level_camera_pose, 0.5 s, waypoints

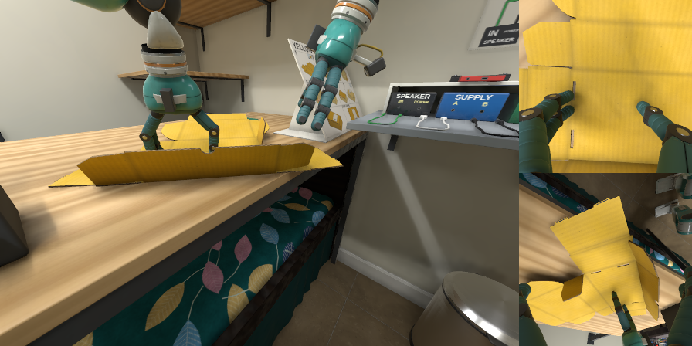R 81 47 362, -37 92 9, -15 4 -99, 126, tips 0 -102 126, 12 103 129, -12 101 129. L -151 118 359, -6 96 26, 99 2 17, 89, tips 0 54 146, 12 -52 147, -12 -53 147. Base. Head -7 25. Camera 979, 0 42 91, 100 0 0
R520512341463592509485504401126t500500500i500500500m500500500 L462530340494596526599502517089t500500500i500500500m500500500 B500500500 E500500

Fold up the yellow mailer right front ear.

R524518340480594526483523404126t500501500m500501499 L462534339491597523599506515097t500506500m500499500 E499500
